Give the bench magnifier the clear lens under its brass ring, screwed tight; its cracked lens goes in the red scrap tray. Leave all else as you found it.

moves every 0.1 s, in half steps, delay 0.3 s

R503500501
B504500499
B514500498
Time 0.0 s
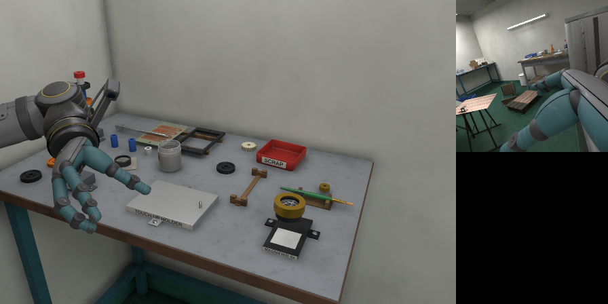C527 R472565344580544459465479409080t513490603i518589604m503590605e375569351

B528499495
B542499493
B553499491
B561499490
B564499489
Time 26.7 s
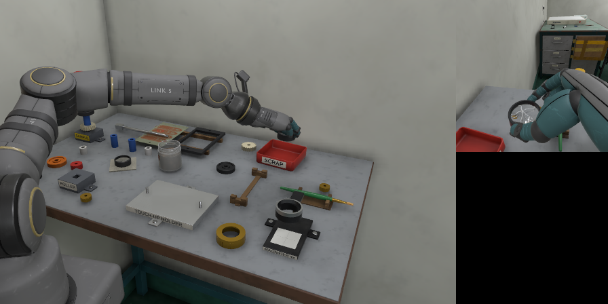C527 R539595465540568562584500446024t513513605i514562605m505538553e425559417

R511594565503470501500t500510498i501489498
R508588537503478501500t501513498i502488498
R503560517t501520497i502481496
Rt502529493i503473491
R500506500500498500500t501523495i502478494
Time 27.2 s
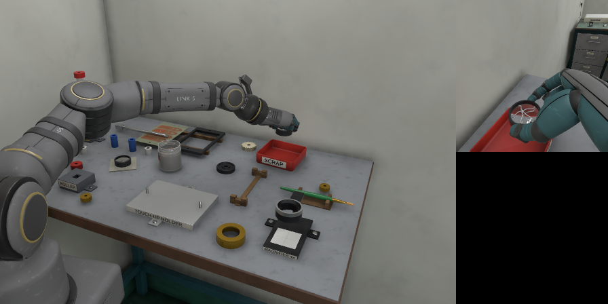C527 R541604487524568569594500467025t513512604i513563605m505538553e440566417

Rt501514498i503486497m500500499
Rt500511499i502489498
Rt500510499
R500508500t500510499i501491499
R502542508
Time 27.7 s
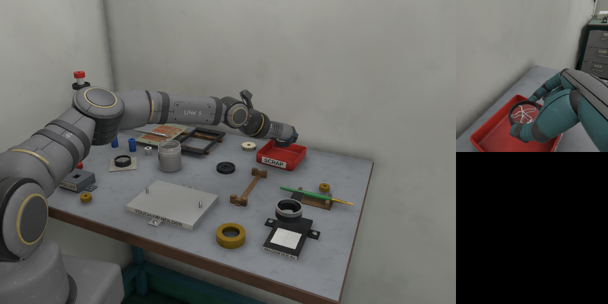C527 R541612489520568571596500473025t513512605i512562605m505538553e443568417

R502576515t500512498i501490498
R502578515
R501554509
Ri502488498m500500501
Rt501514498i502486497
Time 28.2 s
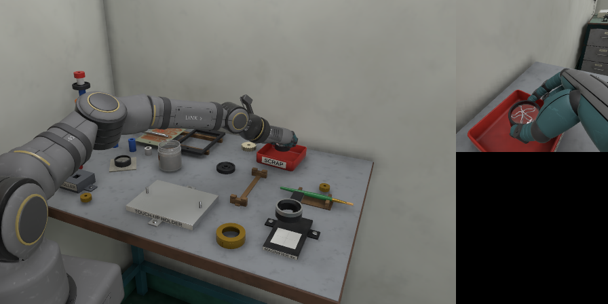C527 R542617490520568571596500472026t513512605i512563606m505538552e444572417

Rt501515498i502485497
hold
Ri502485497
hold
Rt500508499i501492499
Rt499500500i499500500
Rt500499500i500501500
Rt500498500i500501500
R500486500t500498500i500502500
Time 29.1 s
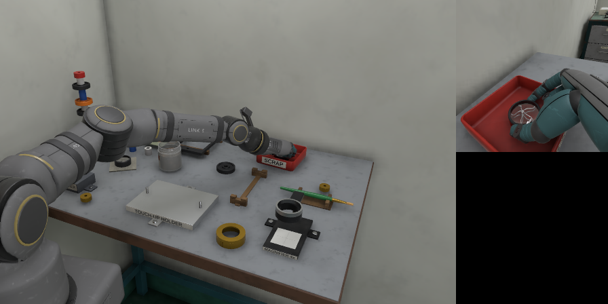C527 R542624491520568571596500473027t513511604i513564605m505538553e446577417

R500458500t500497500i500503500
R493424500500498500500t500493500i500510500m500499503
R479400496500496500500i500510500m500499506
R453398491498492501500t500496500i500507500m500499506e445416498
R419414486497492502500m500500505
R393442481496490500500m500500504
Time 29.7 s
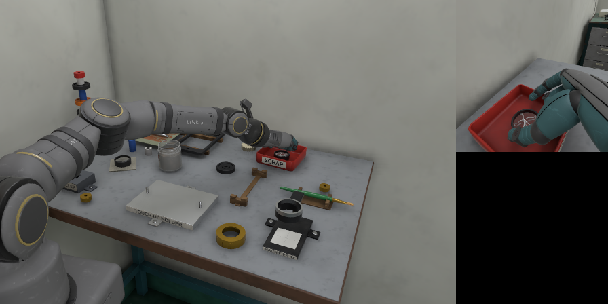C527 R541617491520568571596500473036t513506605i513571606m505537555e445573417

R376468476496492500500
R369488476496492500500
R366498475497492502500
R366500475497492502500
R366502475497492502500
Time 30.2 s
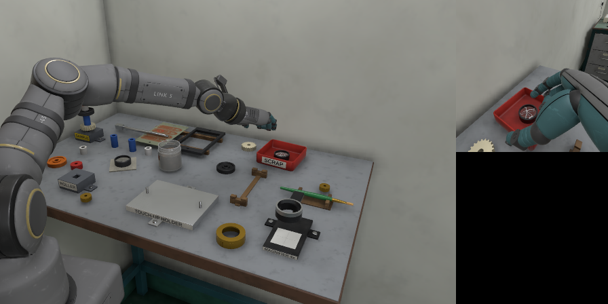C527 R522602488515569571598500479040t513503604i513575606m505536562e429555415

R366500475496492500500
R369500476497492499500
R369498476497492499500
R369498476498492501500
R367498477496492500500
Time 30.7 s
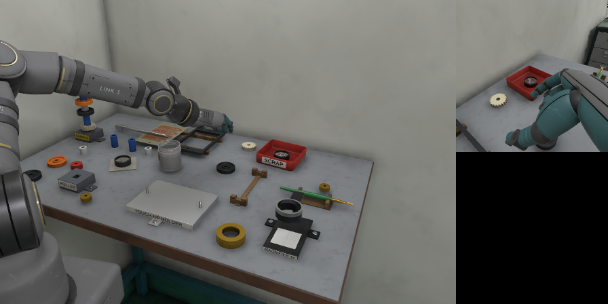C527 R493602483511571570599500485040t513503604i513575606m505536562e407545407

R367500477496492500500e397542429
R368500479497492499500e404552425
R370500478498492501500e412556420
R372510477498492501500e425554419
R374526478496492500500
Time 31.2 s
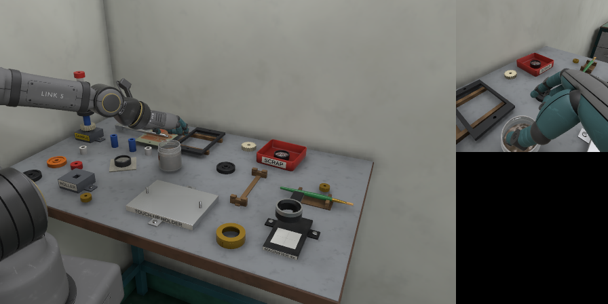C527 R465602478506573568600500491040t513503604i513575606m505536562e385548393

R393550481496490500500
R420574487496490500500
R453574491
R479550496
hold
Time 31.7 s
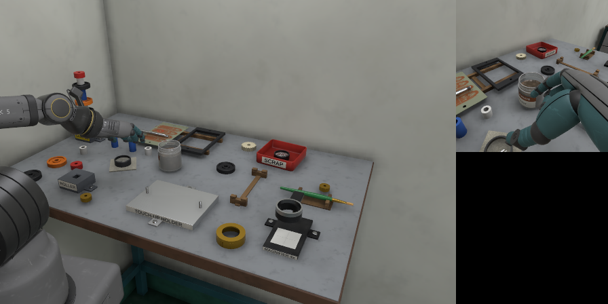C527 R438607473502574567600500497040t513503604i513575606m505536562e369560377

hold
hold
hold
hold
hold
hold
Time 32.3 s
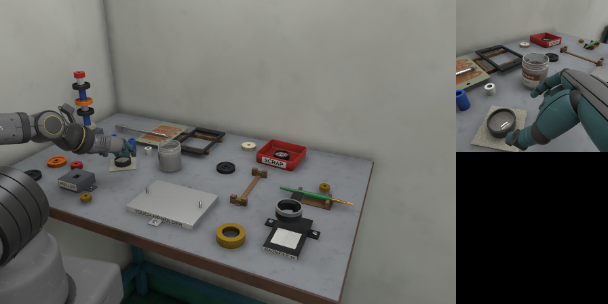C527 R434616472501575567600500499040t513503604i513575606m505536562e367564374

R505500501
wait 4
R497516518500498500500t500496500i500504500
R495530534
R493540542
R495536538
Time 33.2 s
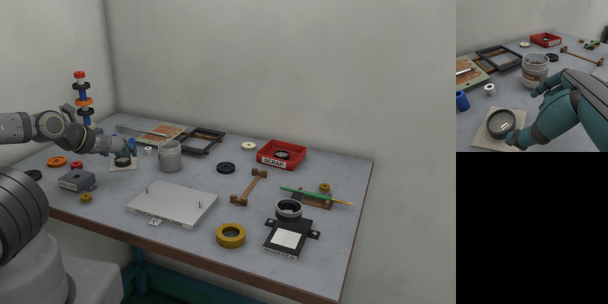C527 R434616472500575567600500500040t513503604i513575606m505536562e368564375

R499528529
R502518522
R502512515
R501506509
R502504503
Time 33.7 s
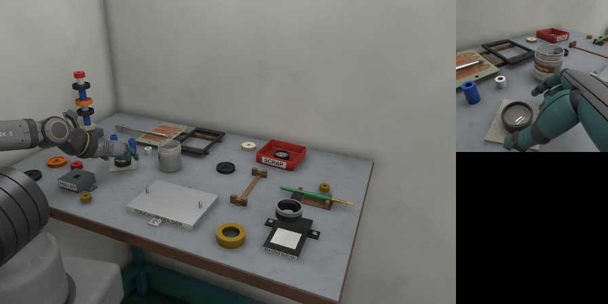C527 R433622479500575567600500500046t513499604i513579606m505536562e369569380

hold
hold
hold
Rt500503500i500498500
Rt500508500i500493500
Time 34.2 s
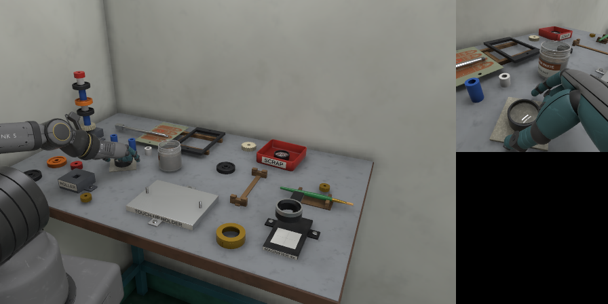C527 R433624481500575567600500500046t513499604i513579606m505536562e369571382

Rt500512500i500489500
Rt500511500i500490500
Rt500510500i500490500
Rt500503500i500496500
Rt501516497i502483496m500500498
Rt503531491i504469490m500500497
R501496502t504540484i506462483
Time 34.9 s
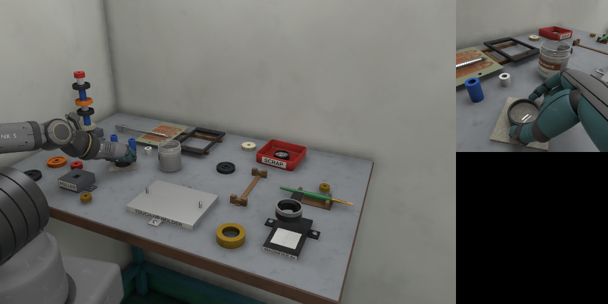C527 R433624481500575567600500500027t513512605i513567606m505536562e369571382

R501488502i505463484m500500497
R503472501t504540484i505461483
R507438496500504500500t503535487i506465486m500500497
R513404490501510502500t502529491i504471491
R522380482501514502500t501521495i503479495m500500497e498472485
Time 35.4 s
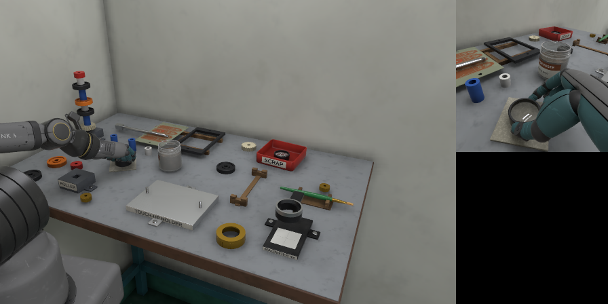C527 R433624482500575567600500500022t513515604i512564605m505536559e369571382

R534378475500518500500t500515497i503485497e500474488
R552392459500520500500t500511498i503488498m500500498
R574416444500524500500t499508499i501491499m500501498
R592448428500526500500t500508499
R602474422500526500500t501514498i501487498m500501500
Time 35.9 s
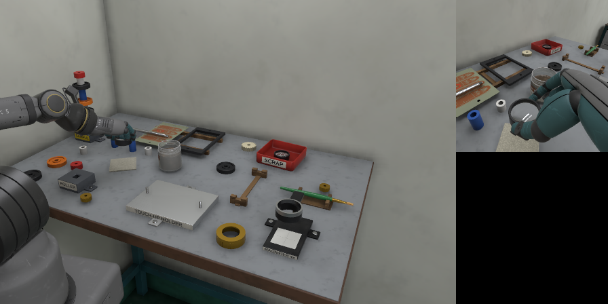C527 R436605479504574567600500494023t513514605i512564605m505537555e369565380

R605492418500524500500t502523495i502478495
R607498417500524500500t503530491i504471491
R607500417500524500500i504472491
R608500416500524500500t503528492i503473492
R607500417500524500500t503526493i502474492m500500499
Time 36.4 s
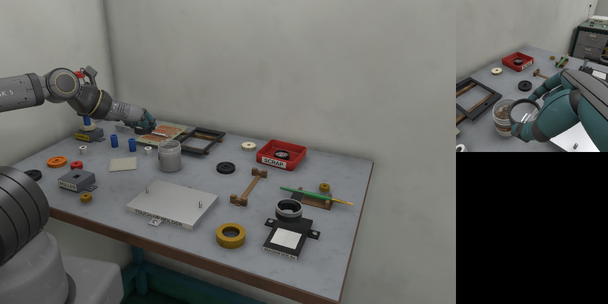C527 R454594465515574565597500476024t512514605i512564605m505538553e370559379

R608500416499524498500t503524494i502476493
R607500417497524499500t502520495i502480495e535476539
R607502417498524501500t502517496i500483496
R607500417500524500500t502515497i501485497
R608500416500524500500t502515498i501486498
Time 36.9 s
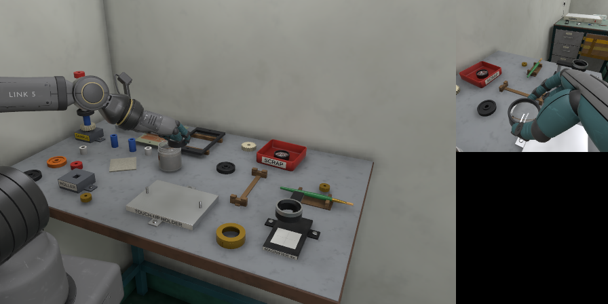C527 R477593447526574562592501460024t512514605i514564605m505538553e375553383

R608500416500524500500t502517497i502484497
R607500417500526500500t502520496i502482496
R607500417499526498500t502519496
R607500417499524498500t501518496
R607504417499526498500t501519496i502481496
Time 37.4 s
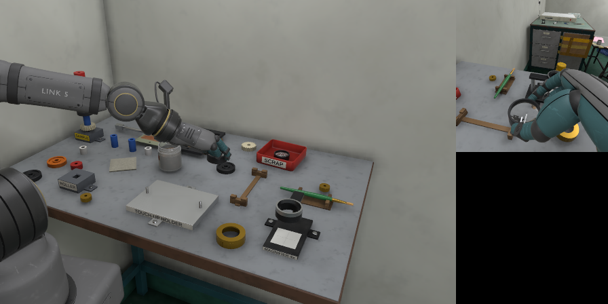C527 R500594429536575556584501445024t513514605i513564606m505538553e387544392

R603510419500528500500t501520495i502480495
R592524428500532500500t501521495i502479495
R574536441500532500500
R547532462500524500500
R522520482
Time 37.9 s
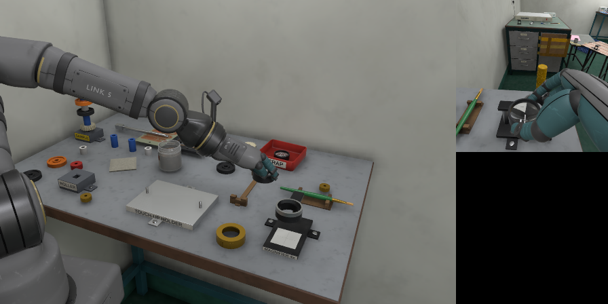C527 R522594411546575548572500430024t513514604i513564605m505538553e406538401

Rt501519496i503481496
hold
hold
hold
hold
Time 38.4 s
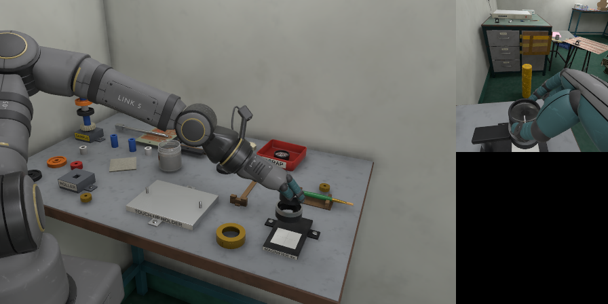C527 R532600403553575540560500420024t513514604i512564605m505538553e416542408

hold
hold
R500500500
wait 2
R500510500
R500518500
R499524498
R500520500
R500516500
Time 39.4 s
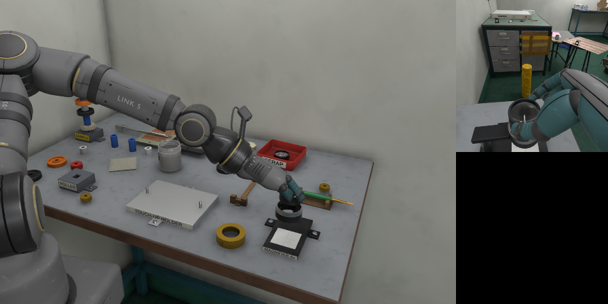C527 R532600403553575540560500420024t513514604i513564606m505538553e416543408

R501512502
R500510500
R503508501
hold
hold
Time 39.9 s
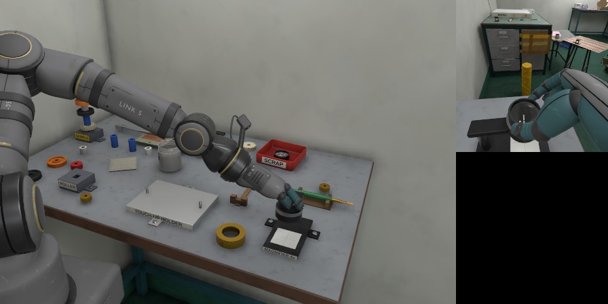C527 R532604403553575540560500420024t513514604i513564605m505538553e417542408

R503504501
R502504499
hold
hold
hold
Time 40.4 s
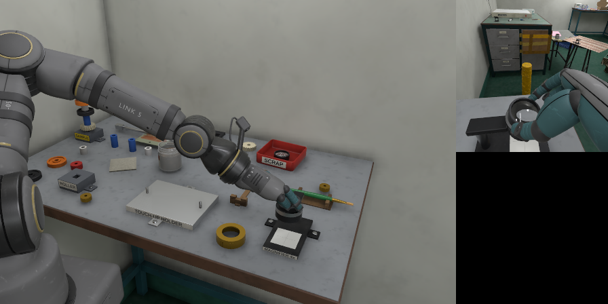C527 R532605403553575540560500420024t513514604i513564606m505538553e417542408

Rt501510499i501490499
Rt499500500i499500500
Rt500499500i500501500
R501498502t500499500i500502500
R500484500t500499500i500502500
R495470496t500498500i500503500
R469454476t500493500i500507500m500499504
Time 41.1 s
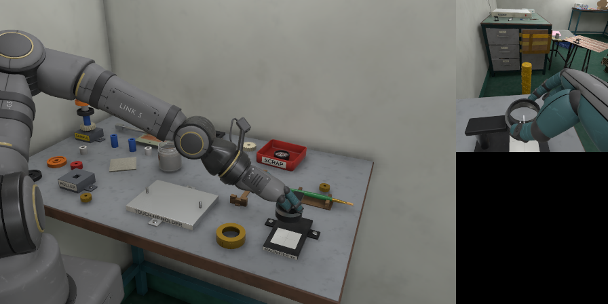C527 R532605403553575540560500420027t513512605i513565606m505538553e417542408

R442452458t500488500i500512500m500500505
R445464459t500484500i500515500m500500505
Ri500512499m500500505
Ri500506499m500500504
R500500500m500499504
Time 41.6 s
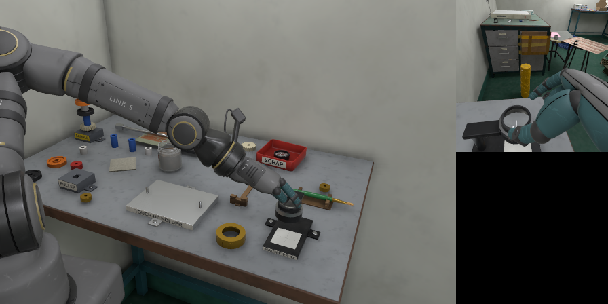C527 R528599400553575540560500420037t513506605i513574606m505537556e411540405

hold
hold
R487508510484480516500
R474516518470460532500t499500500
R460520526456444543500
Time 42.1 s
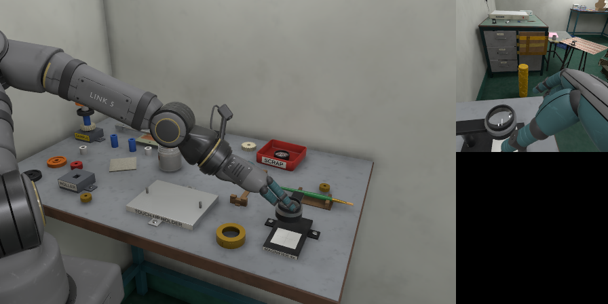C527 R523597397553575540560500420054t513494605i513585605m505536562e407539402

R453520531449440543500
R443516537442440540500
R438516540442440535500
R444536536447448528500
R460558526454458521500
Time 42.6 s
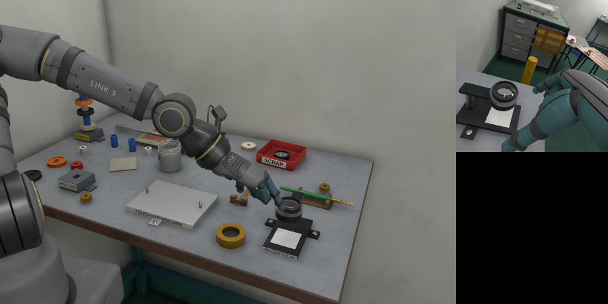C527 R517600400526591533579499439054t513494604i513585605m505536562e408532397

R479554515469472511500
R491532508485486507500
hold
hold
hold
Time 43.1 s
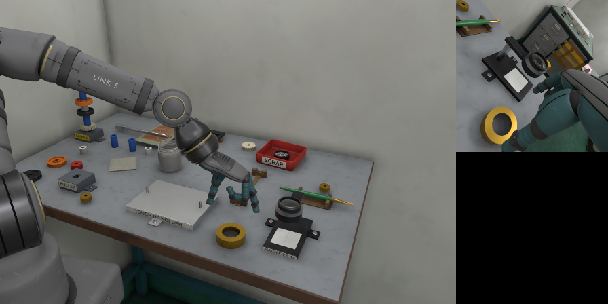C527 R506609405501600501596499471054t512494604i513585605m505536562e407534398

hold
Rt500499500i501501500m500500504
Rt500498500i502502500m499502518
Rt500497499i504503499m498519535
Rt500497499i504503500m498547537
Rm499545523
Rm500531508
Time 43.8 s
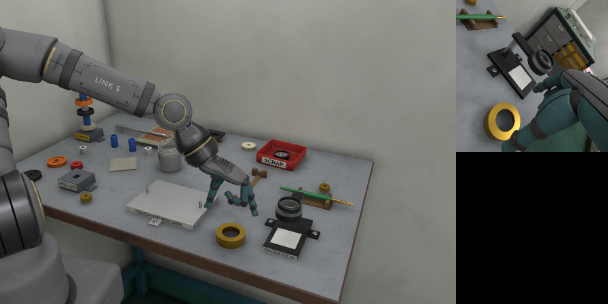C527 R505610406500600500596500473055t512493604i514587605m505536569e407534398

Rm500516500
hold
Rm500505499
R502510499t500508501i500492501m500496499
R502542499t500509501i500491501m500495500
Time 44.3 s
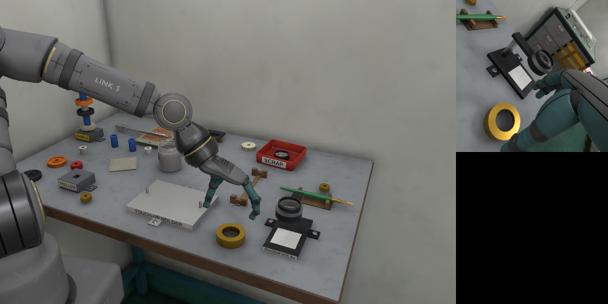C527 R505610406500600500596500473080t512490603i518589604m503585606e407534398

R502570499i500492501m500495500
R502576499m500494500
R502562499t500506501i500495501m500497500
R501542502t500501500i501500500m500497500
R501526502t500499500i500501500
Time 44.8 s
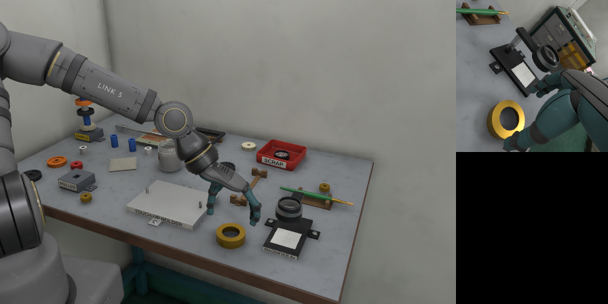C527 R505615406500600500596500473071t512498604i518580605m503584605e409535400

hold
hold
hold
R502500499t500501500m500499500
Rt500506500i500494500m500493500
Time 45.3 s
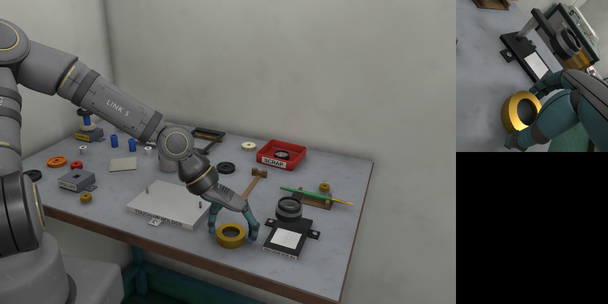C527 R505625406500600500596500473067t512500605i518579606m503580605e413537403

Rt500511500i500489500m500488500
R500500500t500502500i501500500m500499500
Rt501513500i500494500m500497500
Rt502528496i499484499m500493499
Rt503542488i499472495m500486497
Ri499472495m501486497
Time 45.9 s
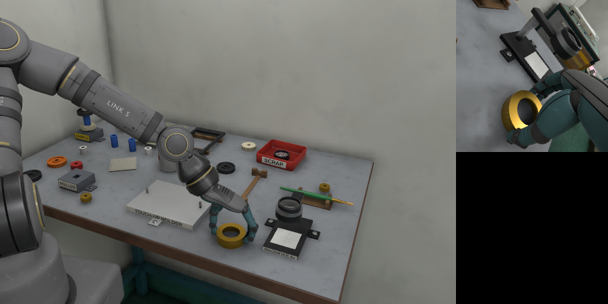C527 R505625406500600500596500473056t512505605i518574606m503573605e413537403

Rt504541486i499469493m501482496
R501490502t504540486
R501476502t503537489i499473495m500484497
R503446501500496500500t502531493i500479497m500488498
R504416500500492500500t501523496i500484499m501491499e473476467
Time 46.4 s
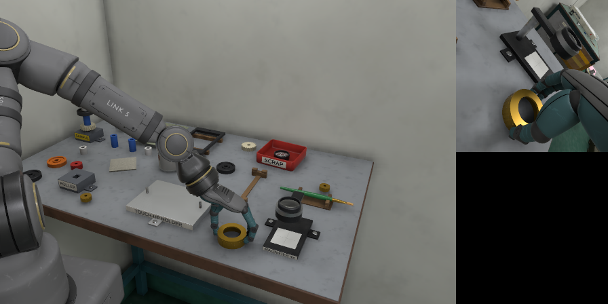C527 R505625405500600500596500473050t513510605i518573606m503572605e413537403

R508390498500486500500t501516498i500489499m501494499e473464455
R513380499500480500500t501511499i500492500m501495500e481458449
R534392498500466500500t501509500i500494500m500496500
R561416496500446500500t501513499i499492500m500495500
R578448493500432500500t501524496i499485498m500492498
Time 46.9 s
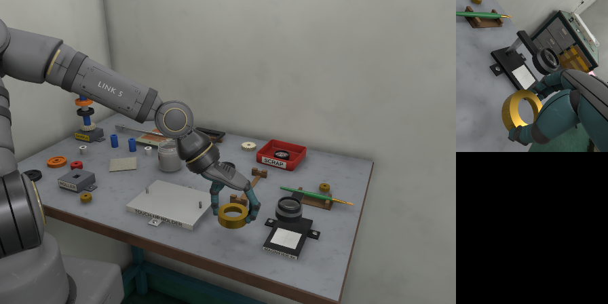C527 R506610406500600500598500478051t512508605i518572605m503572605e409533398

R581478491500426500500t503538490i499475496m500487497
R571496494500428500500t504543486i499471494m501484496e624450388
R559498497502432499500t504544485i499471493e603474412
R551496500501436497500t504541487i499472494m501485497e576492452
R546498498502434499500t503536490i499476496m500486497e564506490
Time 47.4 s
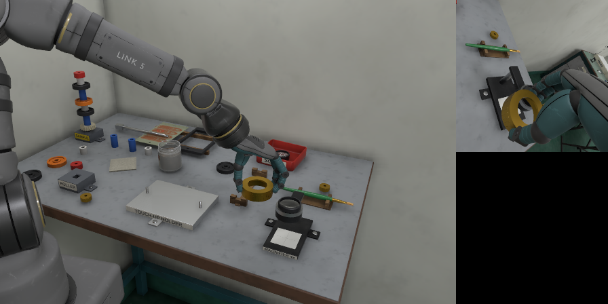C527 R519597404499600500598501520050t512508605i518572605m503571605e423518380

R549504501502426499500t502528494i499481497m500489498
R549508501502426499500t501520497i499487499m500492499
R535508500503448498500t501514498i499490499m501494499
R516506500502474499500t501511499i500493500m501496500
R503502501t501510500
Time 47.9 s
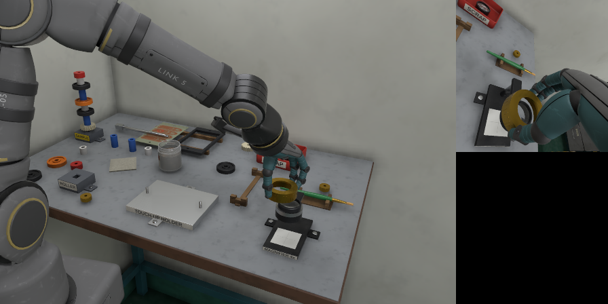C527 R529597404499600499577501564050t512508605i518572605m503571605e441516371

Rt501515499i500491500m500495500
Rt501525496i499485498m500491498
Rt503538490i499476496m500486497
R500508500t504545485i499471493m501484496
R500518500t504543486i499472494
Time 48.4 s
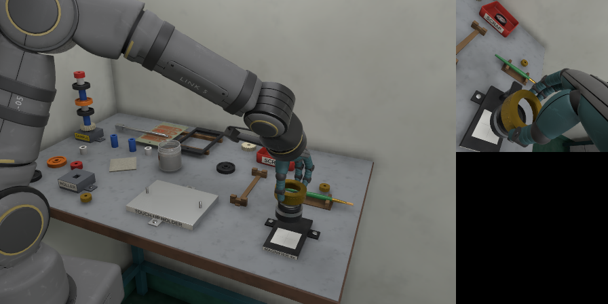C527 R533598404500600500565500576052t513507605i518572605m503571606e447518373

R502524499t504540488i498474495m501486497
R500524500t503534491i498478496m500488497
R500518500t502526495i499483498m500490498
R500514500t502519497i499488499m500493499
R500510500500514500500t501514499i499491500m501495500
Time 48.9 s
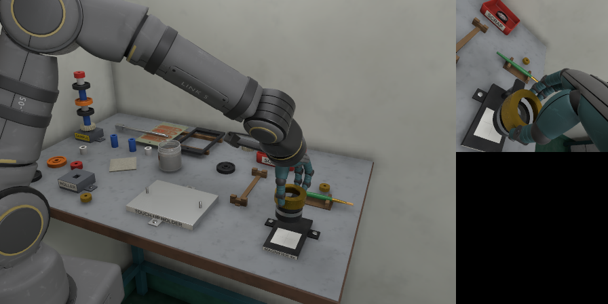C527 R533601404500600500565500576050t512508605i518571605m503571605e448519374

R501508502500534500500t501510500i499494500m501496500
R498508501498568501500
R500506500498598501500t501517498i499490499m500494499e445506556
R500506500498618501500t502530494i499481498m500489498
R500504500499630498500t504543486i499471494m500484496
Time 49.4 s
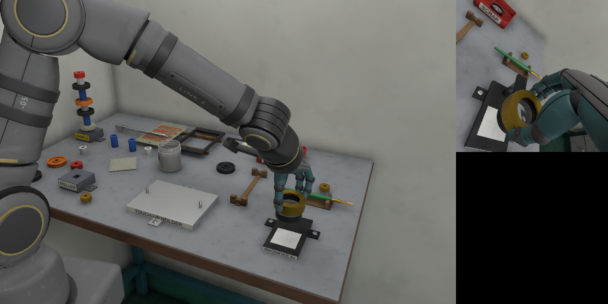C527 R533604404500600500573500568052t513507605i518572605m503571606e448519375

R501498502498634497500t504544485i499469493m501483496
R502496503498640497500t503542486i499470494m501484496
R504498502498642497500t502538489i499474495m501486497
R504498502498644497500t502532492i499479497m501489498
R502498499496620498500t504524496i499485499m501491499e548616546
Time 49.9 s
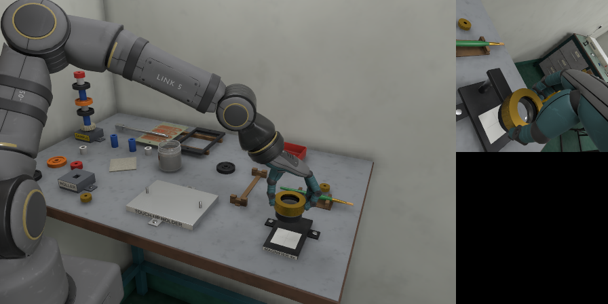C527 R532604403499600501599502488049t513509605i518572605m503570605e434529398

R502500499497576499500t505517498i499489499m500494499
Rt505513499i499492500m500495499
Rt505510499i499494499m500496499
hold
Rt504520498i499489499m501493499
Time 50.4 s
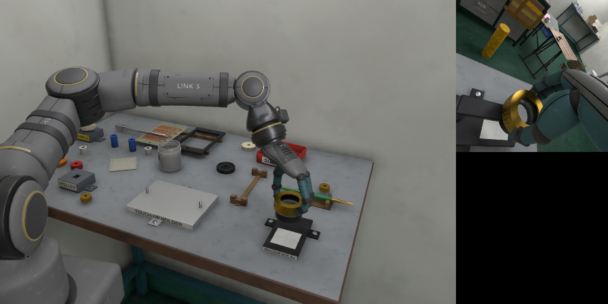C527 R533604404501600500558500419051t511507605i518571605m503571605e436558416

Rt503519498
Rt501506500i500496500m500498500
R502496499500500500500t500499500i500501500m500501500
R499484498507500491500t500498500i500502500m500502500
R496472498514500480500t500498500i500502500m500502500
R491466501522500470500t500498500i500503500m500503500
R489468504523500465500t500495500i500505500m500505500
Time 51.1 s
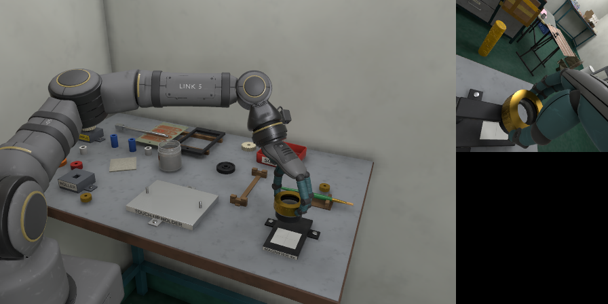C527 R533604404501600500557500418053t512506604i518572605m503571605e437559416

R485482514525500464500t501495500i500505500m500506500
R485496521523500465500
R487510517518500475500
R485516509m501501500
R465514507
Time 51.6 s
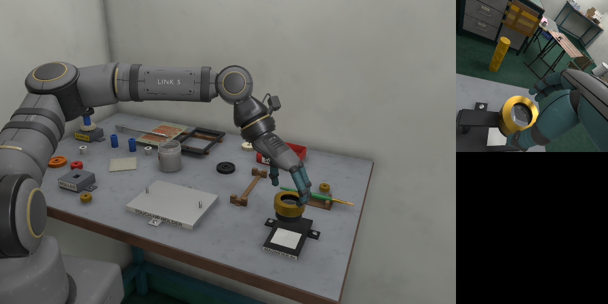C527 R532598405520597514557500418064t512501604i518578605m503577605e427556416

R443510513
R441508533500500500500m499498500e443522495
R459506553m498495500e462528499
R495506561m498495500
R526506559m498494500
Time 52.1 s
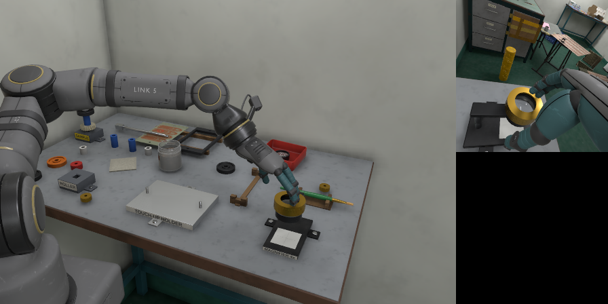C527 R526600408531593521557500418069t512499604i518579605m505583605e416558415

R554506540m498494501
R573506517
R572506484m499497501
R561506458m500499501
R530506442m500501501
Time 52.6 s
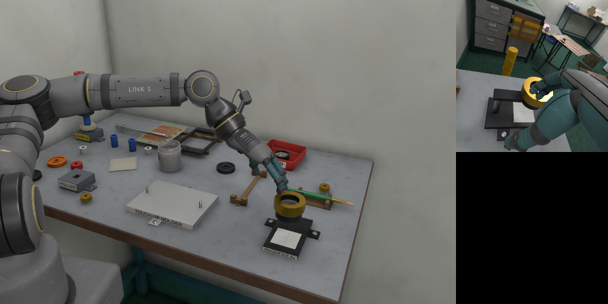C527 R525600418532592521557499418067t512499604i518579605m503579604e416562416

R500506434m499505502
R464506444m499507502e465488493
R441508463m498507501
R430508496
R432508522m498504500
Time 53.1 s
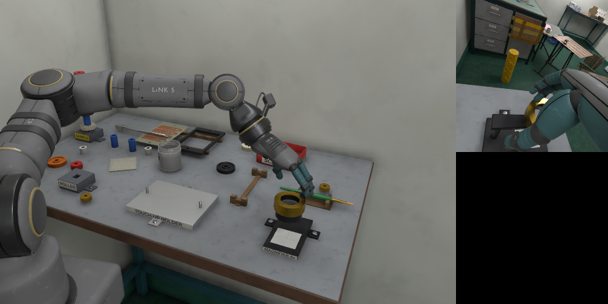C527 R535600411532592521557499418065t512499604i518579605m504574605e424559417

R451508546
R475508559m497500500
R511506561m497497501
R542506554m498494501
R567508530m499493501
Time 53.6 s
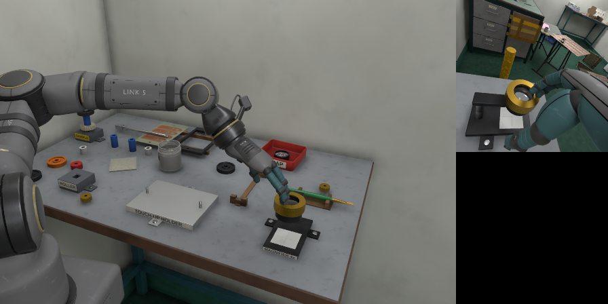C527 R522600410532592521557499418070t512499604i518579605m505584605e412560415

R578508502m500495501
R568508469m500497501e561492505
R550508447m501500501e542488500
R516508437m501503501e510484497
R483508438m500506501e483482494
